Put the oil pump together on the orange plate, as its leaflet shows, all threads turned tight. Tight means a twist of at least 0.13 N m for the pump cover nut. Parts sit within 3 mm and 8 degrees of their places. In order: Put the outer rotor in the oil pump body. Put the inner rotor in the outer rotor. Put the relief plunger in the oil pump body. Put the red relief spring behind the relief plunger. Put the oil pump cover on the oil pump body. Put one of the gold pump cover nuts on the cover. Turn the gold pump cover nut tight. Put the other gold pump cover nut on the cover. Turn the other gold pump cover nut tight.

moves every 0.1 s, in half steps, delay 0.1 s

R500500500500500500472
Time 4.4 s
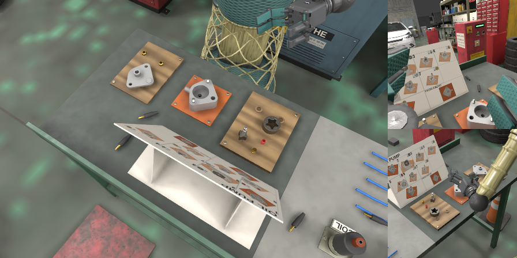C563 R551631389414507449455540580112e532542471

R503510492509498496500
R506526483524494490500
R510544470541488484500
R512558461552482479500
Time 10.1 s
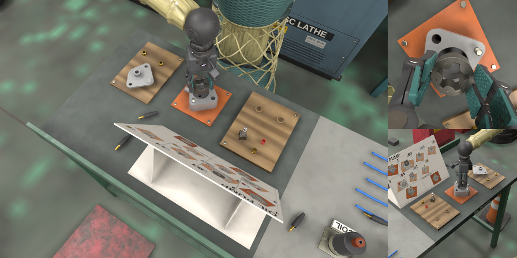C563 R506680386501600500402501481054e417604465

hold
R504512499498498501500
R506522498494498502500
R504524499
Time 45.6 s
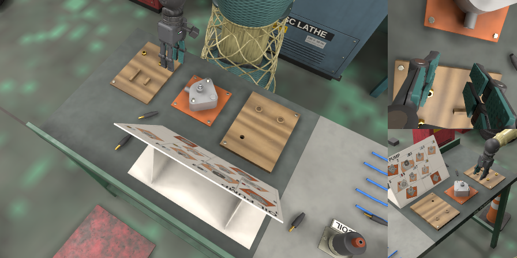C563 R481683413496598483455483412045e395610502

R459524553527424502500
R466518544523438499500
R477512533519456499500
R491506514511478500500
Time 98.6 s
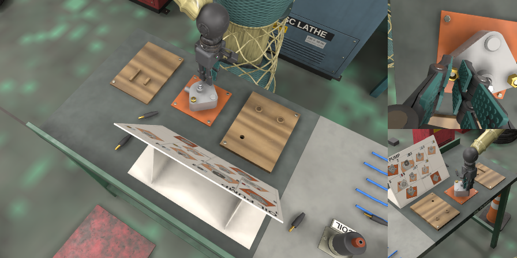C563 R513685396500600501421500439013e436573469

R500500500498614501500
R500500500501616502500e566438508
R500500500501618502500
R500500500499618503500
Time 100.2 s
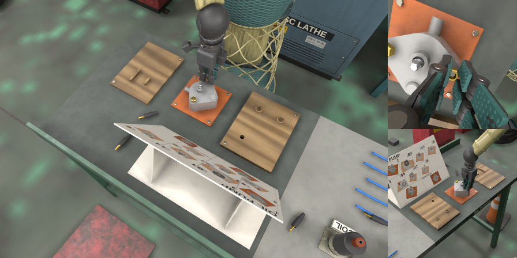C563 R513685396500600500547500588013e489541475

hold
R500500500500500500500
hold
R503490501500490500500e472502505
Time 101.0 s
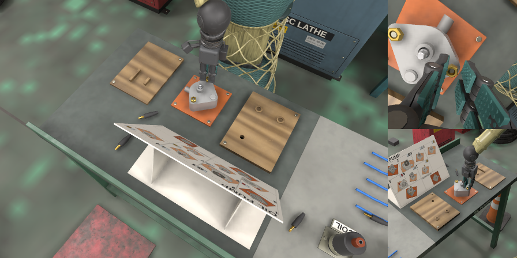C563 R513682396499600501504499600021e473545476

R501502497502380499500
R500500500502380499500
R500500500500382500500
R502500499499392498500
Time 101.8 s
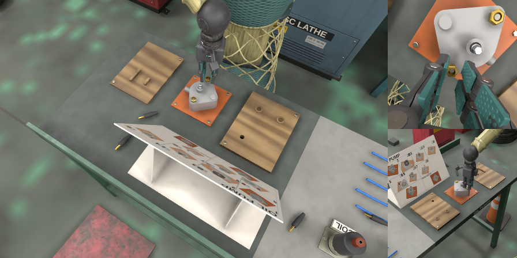C563 R513682396499600501400499499021e442565472

R500502500500388500500
R500502500500386500500
R503500501502388499500
R503500501502390499500
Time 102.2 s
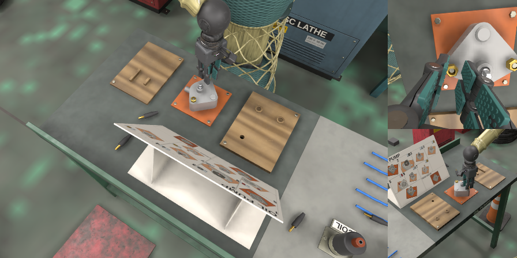C563 R513682396499600501434500425021e431577469

R500500500502390499500
R500500500502390499500
R500500500502392499500
R500500500500390500500
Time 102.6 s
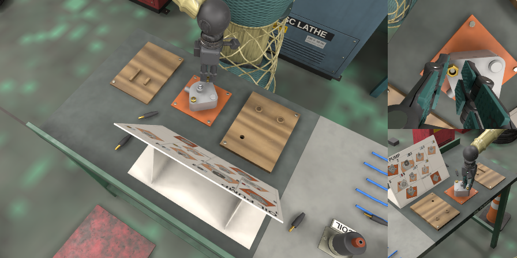C563 R513682396499600501510501400021e425587467

R500500500500392500500
R503500501502392499500
R503500501502390499500
R500500500500394500500
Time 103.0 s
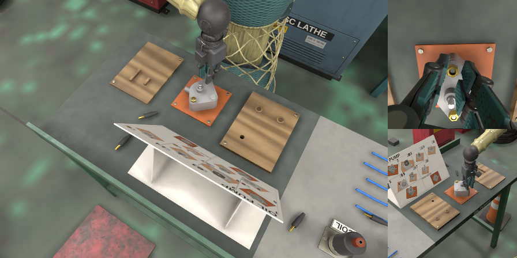C563 R513682396499600501579501438021e420596466

R500502500500396500500
R502510499502412499500
R502520499502432499500
R500518500500460500500
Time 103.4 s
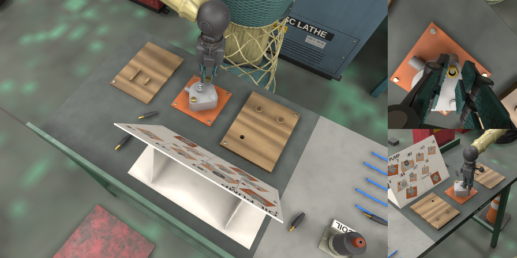C563 R513684396500600501600500498021e418602464

R501508502500486500479
hold
hold
hold
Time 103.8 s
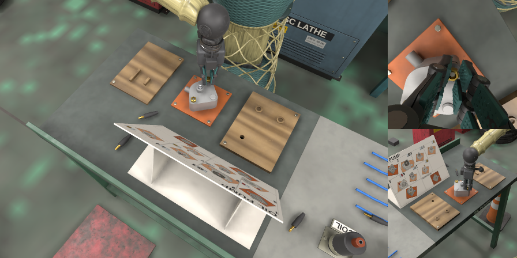C563 R513685396500600501600500504013e418603464

R500500500500506500500
R500500500498540501500
R500500500498580501500
R500500500500602500500
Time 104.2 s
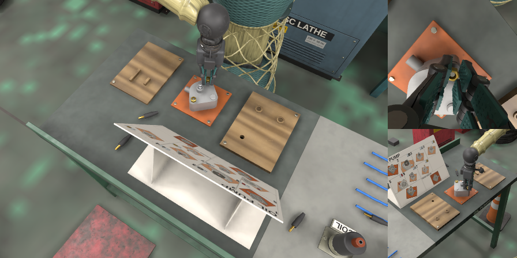C563 R513685396500600500597500475013e418600464

R500500500500608500500
R500500500499608503500
R500500500499608503500
R500500500500606500500
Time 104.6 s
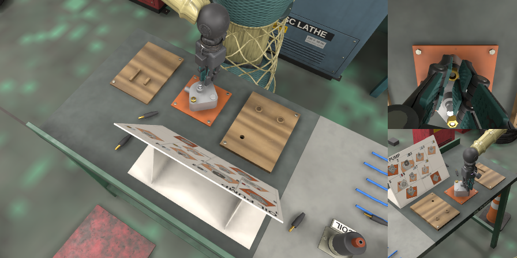C563 R513685396499600501550501414013e422593466

R500500500500608500500
R500500500498606501500
R500500500498606501500
R500500500498608501500
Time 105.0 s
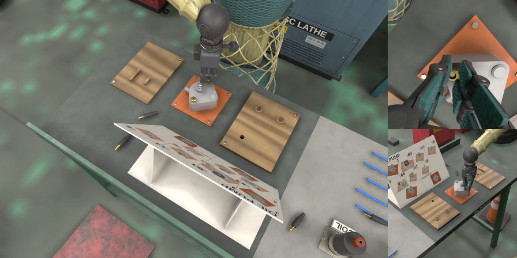C563 R513685396500600501474501403013e426585467

R500500500501610502500
R500500500501610502500
R500500500499612503500
R500500500499612503500
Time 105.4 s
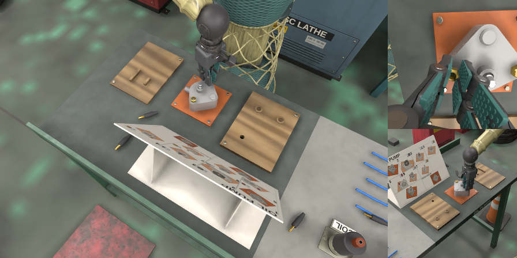C563 R513685396500600501412500453013e434575469

R500500500499614503500e554440511
R500500500498614501500
R500500500499618503500
R500500500499618503500e576438508
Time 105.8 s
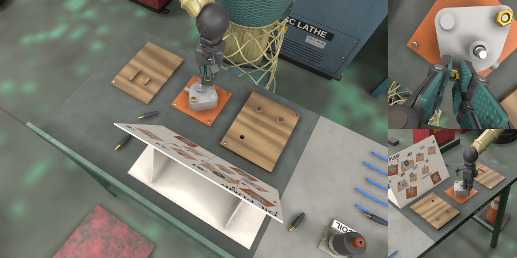C563 R513685396500600501407500536013e445563471

R500500500499618503500
R500500500499616503500
R500500500501618502500e596442509
R500500500501618502500
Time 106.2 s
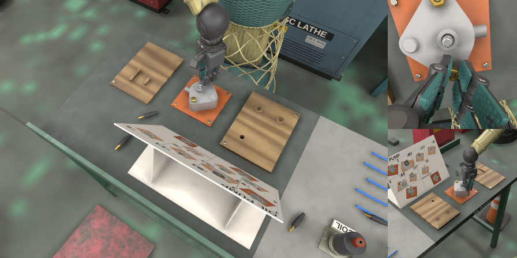C563 R513685396500600501468499595013e462551473

R500500500499618503500
R500500500499616503500
R500500500499582503500
R500500500499536503500
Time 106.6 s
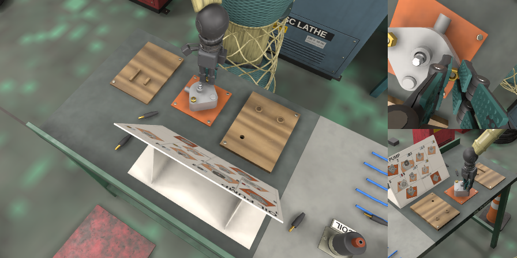C563 R513685396500600501543500590013e481543475

hold
hold
R500500500500498500510
R500500500500498500508
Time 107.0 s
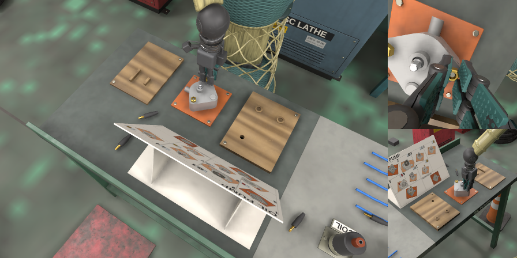C563 R513685396500600500546500589015e482543475

hold
R502500499501500502500
R502496499501496502500
R502484499500486500500e469504508
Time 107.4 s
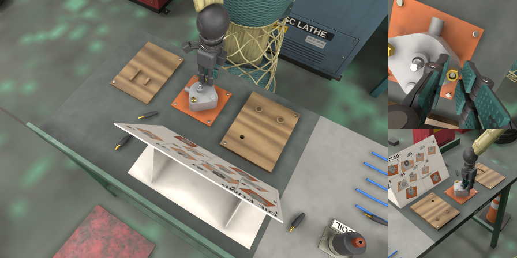C563 R513685396499600501545500589021e483543475

R501476502500466500500e433514511
R498484501500428500500e409530504
R498496501502394499500e398544493
R499500498502380499500
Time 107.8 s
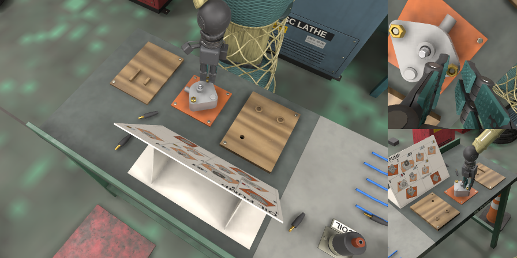C563 R513682396499600501497499600021e466548475

R500500500502380499500
R500500500502382499500
R502500499502384499500
R502500499500396500500e450540494
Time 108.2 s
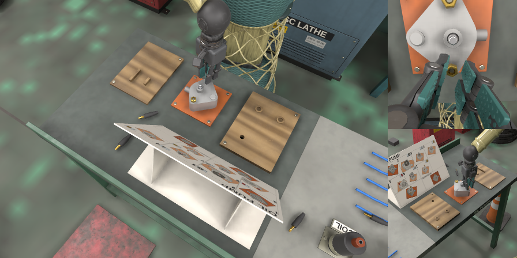C563 R513682396499600501421499562021e447561472

R501500502499406498500e464530497
R503500501502406499500
R500502500502396499500
R499502498502390499500
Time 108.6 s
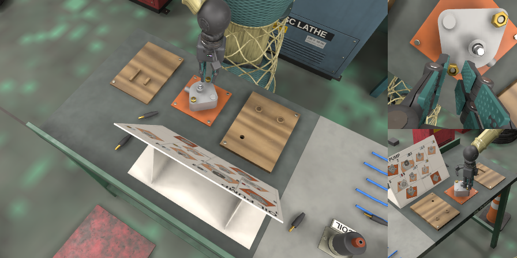C563 R513682396499600501400499493021e438569471

R500500500500388500500
R503498501500390500500
R503500501502392499500
R500502500502390499500
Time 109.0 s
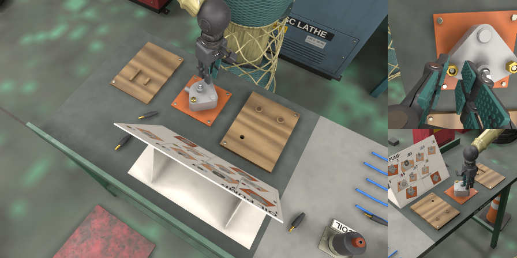C563 R513682396499600501437500422021e429580469

R500502500502390499500
R501500502502392499500
R502500499500390500500
R500500500500390500500
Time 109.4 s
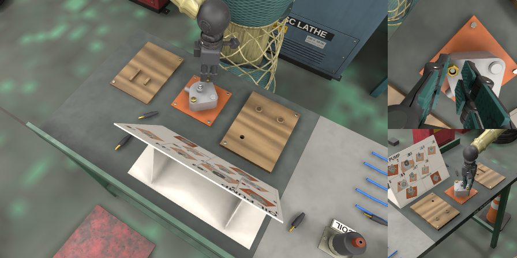C563 R513682396499600501513501401021e423590467

R500500500502390499500
R503500501502392499500
R502500499500392500500
R500500500500394500500
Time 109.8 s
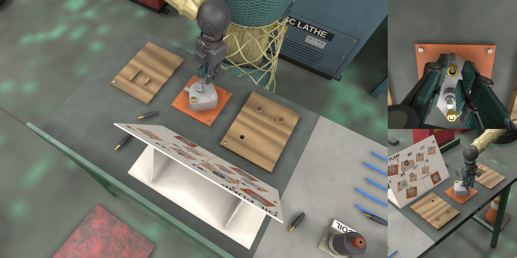C563 R513682396499600501581501441021e419598465

R500502500500398500500
R503514501502416499500
R503522501502438499500
R502518499500466500500
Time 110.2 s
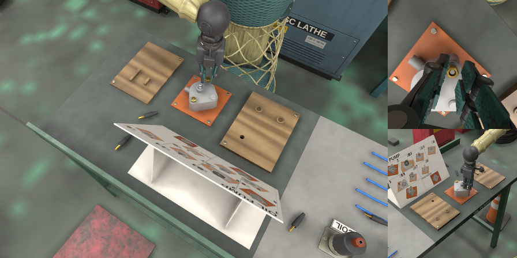C563 R513684396500600501600500500021e417604464

R500506500498490501479
R501500502500500500500
hold
hold
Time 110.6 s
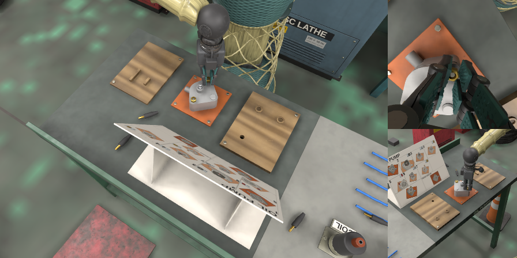C563 R513685396500600501600500504013e417604463

R500500500500510500500
R500500500500548500500
R500500500498586501500
R500500500499604503500
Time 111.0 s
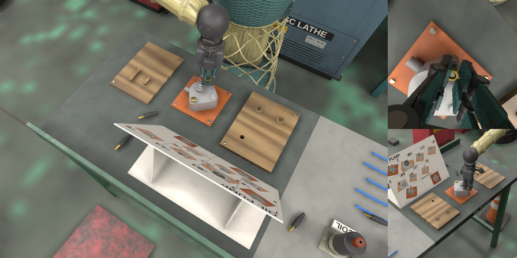C563 R513685396500600501596500472013e418602464

R500500500500608500500
R500500500500606500500
R500500500499606503500e516472502
R500500500499608503500
